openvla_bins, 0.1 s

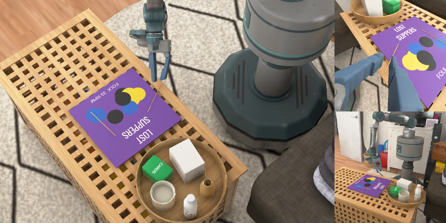R -43 -126 1944, 3 98 21, -96 -3 27, 18. Camera 2167, -3 -50 -87

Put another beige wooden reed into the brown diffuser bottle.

130 127 131 117 124 136 51
